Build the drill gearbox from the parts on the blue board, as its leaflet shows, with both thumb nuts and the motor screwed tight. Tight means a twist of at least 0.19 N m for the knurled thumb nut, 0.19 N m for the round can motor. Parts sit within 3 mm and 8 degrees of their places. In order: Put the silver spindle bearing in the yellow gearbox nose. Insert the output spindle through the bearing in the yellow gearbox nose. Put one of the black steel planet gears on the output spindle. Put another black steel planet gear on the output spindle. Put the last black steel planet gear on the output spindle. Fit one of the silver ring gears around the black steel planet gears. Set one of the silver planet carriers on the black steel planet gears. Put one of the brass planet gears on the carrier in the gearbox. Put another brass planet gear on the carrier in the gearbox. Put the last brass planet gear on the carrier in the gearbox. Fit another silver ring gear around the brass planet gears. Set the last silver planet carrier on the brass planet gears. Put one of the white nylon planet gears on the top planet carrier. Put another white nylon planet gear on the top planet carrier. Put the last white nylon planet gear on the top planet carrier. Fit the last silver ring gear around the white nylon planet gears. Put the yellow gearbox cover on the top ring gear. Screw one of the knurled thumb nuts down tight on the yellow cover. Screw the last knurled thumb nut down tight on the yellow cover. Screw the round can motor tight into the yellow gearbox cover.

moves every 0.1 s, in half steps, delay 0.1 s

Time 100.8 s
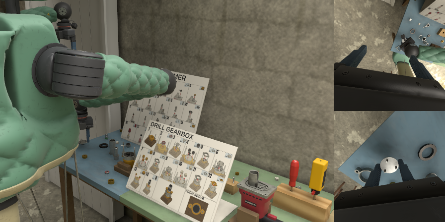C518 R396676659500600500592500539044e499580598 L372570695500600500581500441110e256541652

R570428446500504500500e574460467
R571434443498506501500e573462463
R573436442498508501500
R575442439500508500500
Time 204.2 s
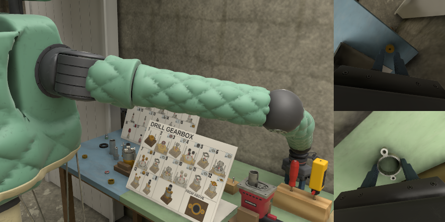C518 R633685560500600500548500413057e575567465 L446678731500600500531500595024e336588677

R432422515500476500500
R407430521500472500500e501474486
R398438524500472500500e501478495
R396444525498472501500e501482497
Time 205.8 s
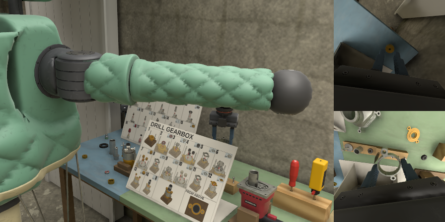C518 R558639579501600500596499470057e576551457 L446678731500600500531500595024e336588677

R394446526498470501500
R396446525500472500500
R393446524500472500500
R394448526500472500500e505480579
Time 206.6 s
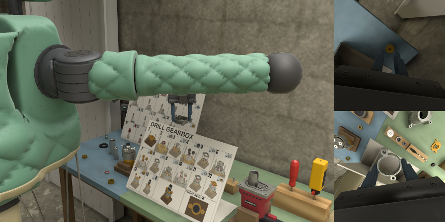C518 R515620590501600500599499511057e577544482 L446679731500600500531500595024e336589677

R385470527501470502500e487488610
R384480525500470500500e483492615
R385492527500472500500e475500622
R387510526500472500500e473510619
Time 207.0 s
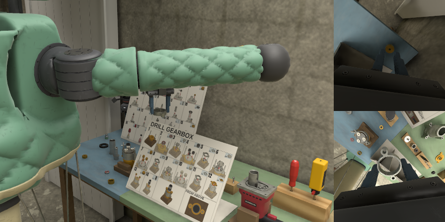C518 R492613596501600500595499532057e575540503 L446678731500600500531500595024e336587677

R392528525501472502500e469520615
R406552522501472502500e467536604
R418574519500470500500e466550595 Le522502498
R442590512500472500500e472560570
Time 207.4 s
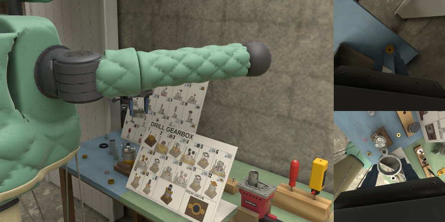C518 R470620602501600500586500550057e569543527 L446678732500600500531500595024e336588677

R461604505501472502500e476566549
R478600502501474502500
R490588499503480501500
R496564498502486499500
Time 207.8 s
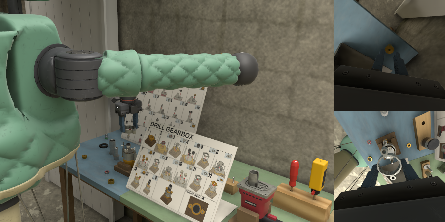C518 R461640604500600500575500566057e564555538 L446678732500600500531500595024e336587677

R501526497
R501502497500498500500
hold
hold
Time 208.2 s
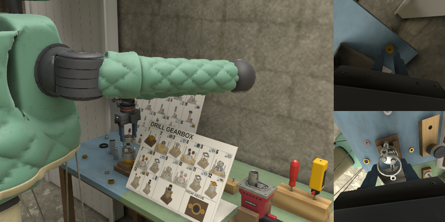C518 R460648604501600500570499571057e563560539 L446678732500600500531500595024e336587677

R500514496
R501528495
R501528495
R502516496
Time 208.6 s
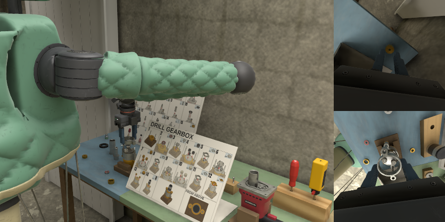C518 R460652604500600500570500571057e562562539 L446678732500600500531500595024e336587677

R501514497
R499516498
R499520498e498512504
R501520497e496510505
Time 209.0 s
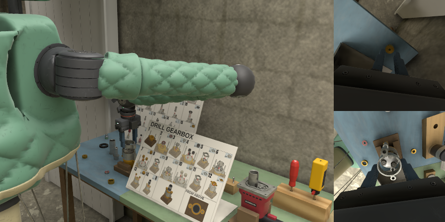C518 R460656604501600500570499571057e562565539 L446678732500600500531500595024e336587677

R500522496
R500524496
R498516497
R498504497499500503500
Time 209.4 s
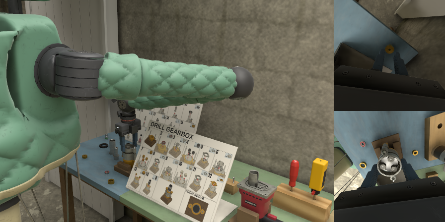C518 R461661604501600500570499571057e562567540 L446678732500600500531500595024e336587677

hold
hold
R499498498500500500510
R499498498500500500508
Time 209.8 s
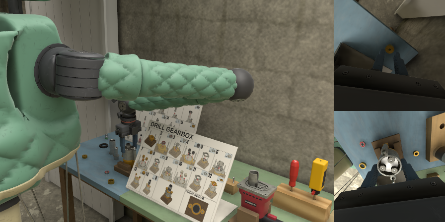C518 R461662604500600500570500571057e562568540 L446678731500600500531500595024e336587677

hold
hold
R501492497
R502472496
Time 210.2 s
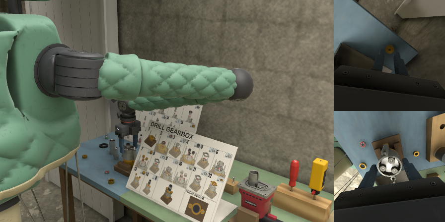C518 R460662604500600500570500572065e562568540 L446678732500600500531500595024e336587677

R506448499500502500500
R525426506500506500500
R548416511500512500500e522446466
R573422517500516500500
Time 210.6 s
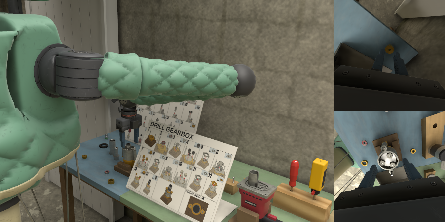C518 R462653604500600500571500570065e563563538 L446678732500600500531500595024e336587677

R589438519500518500500
R603456520500520500500
R606470518500520500500
R611480517500522500500e519488442
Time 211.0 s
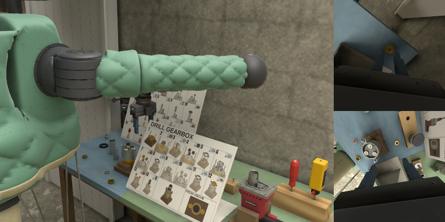C518 R479640608500600500579500561065e569553525 L446678731500600500531500595024e336587677

R610486516500520500500e518486445
R611494510500520500500
R611500503499520498500
R611506499501520497500
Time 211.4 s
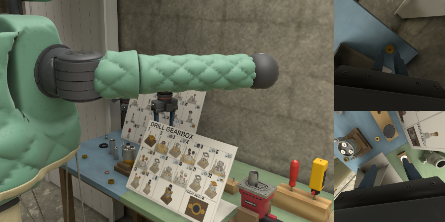C518 R503637612499600500587501549065e573550512 L446678731500600500531500595024e335588677

R610514492502520499500e509510453
R608522486500520500500e509508453
R605526481500520500500e506512459
R606532474499520498500e505520457
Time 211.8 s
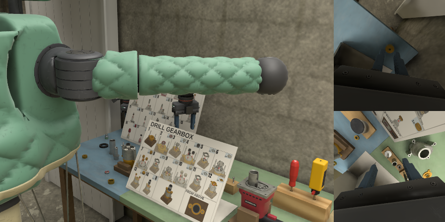C518 R525640611499600500594501535065e576551499 L446678731500600500531500595024e336587677

R601534470501520497500e504516460
R595538464502520499500e502518461
R592542459502520499500e502522464
R592540454500514500500e501520462
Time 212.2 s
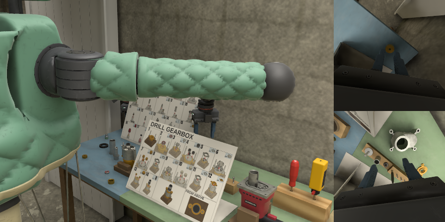C518 R547648605500600500598500521065e577554488 L446678731500600500531500595024e336588677

R588546449500508500500e500520465
R585546447e499516468
R583550443
R580550443
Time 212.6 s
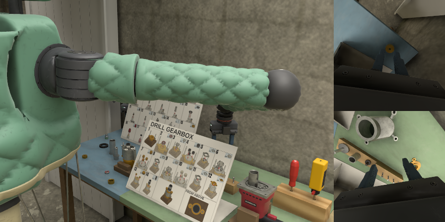C518 R566658595499600500599501514065e577556477 L446678731500600500531500595024e336587677

R576552440
R573554440e497520479
R570554442e497518488
R558552449e498516497
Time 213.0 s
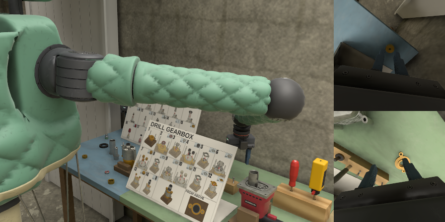C518 R582669583499600500599501514065e576560468 L446678731500600500531500595024e336587677

R542544461
R521522480
hold
hold
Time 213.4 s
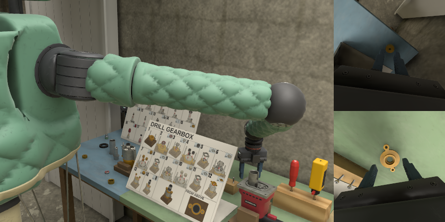C518 R592679575499600500599501514065e576562464 L446678731500600500531500595024e336587677

hold
R497516499501500497508
R497534502
R496538500499500498500
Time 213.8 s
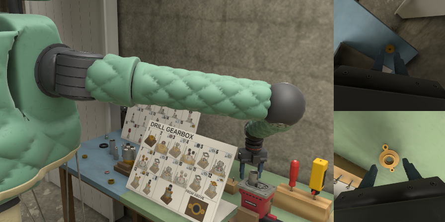C518 R592680575500600500599500514065e576563464 L446678731500600500531500595024e336587677

R497528499
R499512498
R497502499
hold
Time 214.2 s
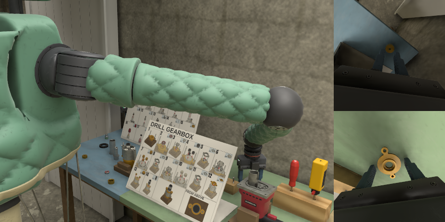C518 R592687575500600500599500514073e576566467 L446678731500600500531500595024e336587677

hold
hold
hold
R497496499500500500460
R497496499500500500460
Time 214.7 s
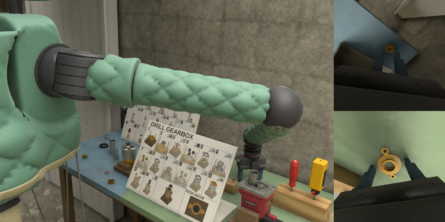C518 R592687575501600500599499514073e576566467 L446678731500600500531500595024e336587677

R497496499500500500460
R497496499499500498490
R496482500499500498490
R492460502500500500490
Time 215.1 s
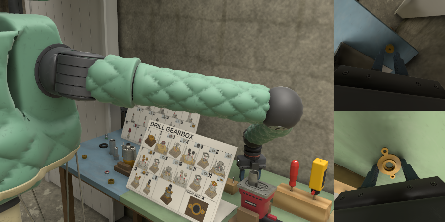C518 R592687576501600500599499514056e576566467 L446678731500600500531500595024e336587677

R479436512e503480510
R458420527
R439418542
R428426548
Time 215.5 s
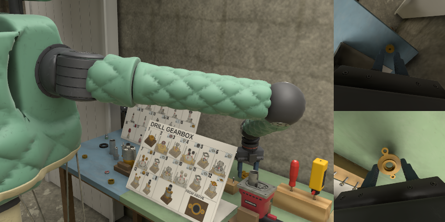C518 R588676578501600500599499514056e576561466 L446678731500600500531500595024e336587677

R423434551
R419438551e504486554
R414442551500496500500e504486561
R411444554500488500500e503488563
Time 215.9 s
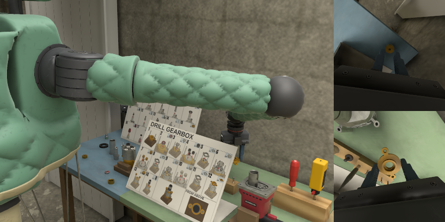C518 R573663588501600500599499514056e577558471 L446678731500600500531500595024e336587677

R410450552500478500500e501494564
R410452552500472500500e500492570
R406456549500470500500e499490575
R405462548498470501500e496496579
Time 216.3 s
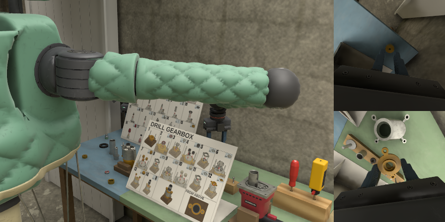C518 R555652599501600500596499528056e577555481 L446678731500600500531500595024e336587677

R402462547498468501500e495494580
R402466543501468502500e491492582
R395470540500468500500
R396472537500468500500
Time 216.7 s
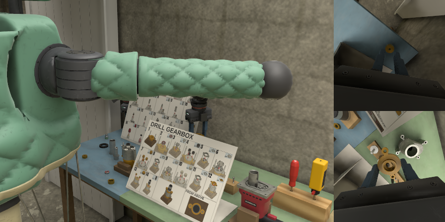C518 R535646609501600500588500548056e576552495 L446678731500600500531500595024e336587677

R391476533500468500500
R392482525501468502500e483502580
R389486518501474502500e479498582
R391490509500484500500
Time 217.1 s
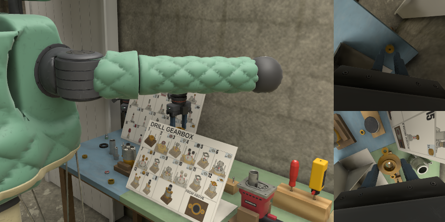C518 R513641616501600500574500567056e574552510 L446678731500600500531500595024e336587677

R387494498500490500500
R387500486
R391504477
R394508468e478516557
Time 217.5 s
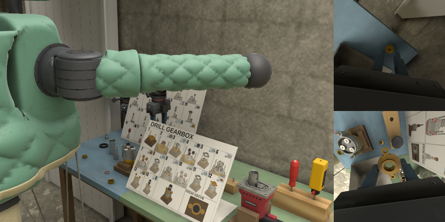C518 R491641617501600500568499573056e570552524 L446678731500600500531500595024e336587677

R398514459
R401520452
R416528453
R440534462
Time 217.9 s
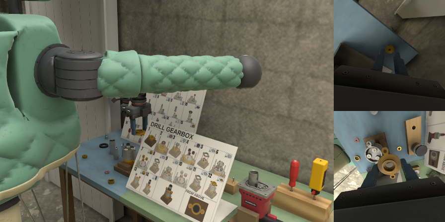C518 R469644609501600500568499573056e565556535 L446678732500600500531500595024e336587677

R464528475
R486512488
hold
hold
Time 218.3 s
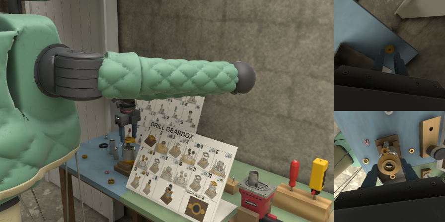C518 R460649604501600500568499573056e563562539 L446678732500600500531500595024e336587677

hold
hold
R501498497
R502500496
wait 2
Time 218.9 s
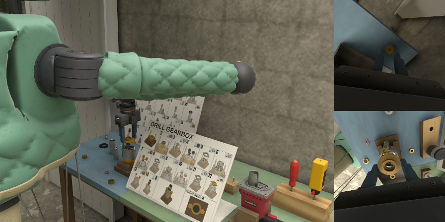C518 R460650604500600500568500573056e563562539 L446678732500600500531500595024e336587677

hold
R500512496
R500524496e496512505
R500524496
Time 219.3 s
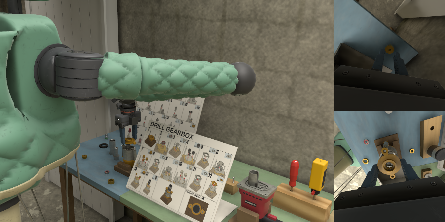C518 R460652604500600500568500573056e563562539 L446678731500600500531500595024e336587677

R501512497
R501510497
R501510497
R499516498
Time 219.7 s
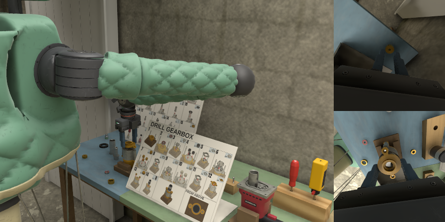C518 R461655604500600500568500573056e562564539 L446678731500600500531500595024e336587677

R499518498
R501512497
hold
hold
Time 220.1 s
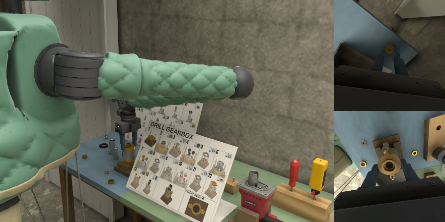C518 R461658604500600500568500573056e562566539 L446678732500600500531500595024e336587677

hold
R500498496500500500510
R499498498500500500509
hold
hold
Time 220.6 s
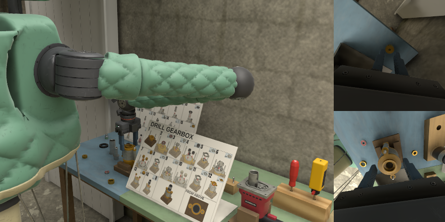C518 R460658604500600500568500573066e562566539 L446678732500600500531500595024e336587677

R500486496
R498464497500498500500
R481456507500492500500
R450468525500486500500
